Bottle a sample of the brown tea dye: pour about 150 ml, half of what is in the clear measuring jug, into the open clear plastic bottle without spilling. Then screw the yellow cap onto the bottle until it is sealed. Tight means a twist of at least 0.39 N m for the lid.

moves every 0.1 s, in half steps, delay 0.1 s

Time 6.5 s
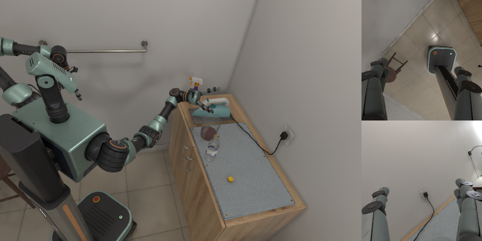C545 R569686483590476463472533410126t500425646i512574647m488574647e483717434 L366705496500600500586500448126t500575645i512426647m488426647e295631465

R477614535494492557500
R469616533492490556500
R464612530490490555500
R461600523491490550500
R465580516492492540500
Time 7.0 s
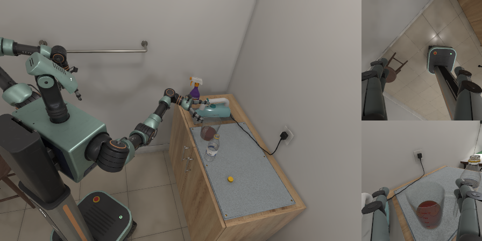C545 R561717493593520470468511406126t500425646i512574647m488574647e477715437 L366705496500600500586500448126t500575645i512426647m488426647e295631465

R471564510493494531500
R479542508497496521500
R489518503497498512500
hold
hold
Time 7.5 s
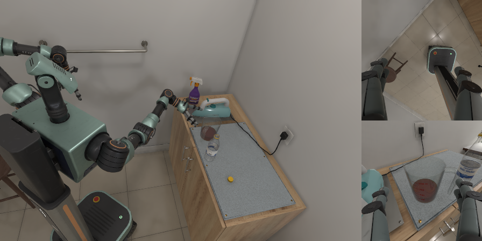C545 R555730496589537473471499404126t500425646i512574647m488574647e475715438 L366705496500600500586500448126t500575645i512426647m488426647e295631465

hold
hold
hold
R501498494
R502496492
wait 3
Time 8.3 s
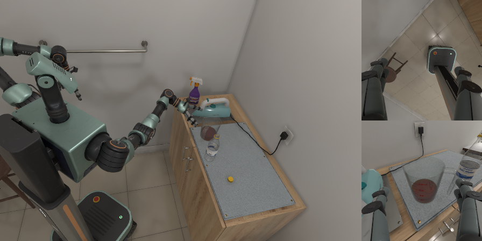C545 R556730495589537473471499404126t500425646i512574647m488574647e475716437 L366705496500600500586500448126t500575645i512426647m488426647e295631465

R510514495t500503500i500499500m500499500
R522530490503498499500t500509503i500493502m500493502
R534546486t500503500i500497500m500497500
R544552482t500507502i500494502m500494502
R551548477t500519504i500485504m500485504
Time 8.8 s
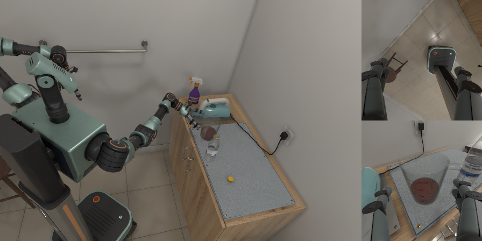C545 R561737494589537473471500404121t500431647i512569648m488569648e477717436 L366705496500600500586500448126t500575645i512426647m488426647e295631465

R553538474t500502500i500498500m500498500
R545526476t500511502i500491502m500491502
R536516479t500492498i500506498m500507498
R529512482t500491496i500506497m500507497
R525508485t500489496i500507497
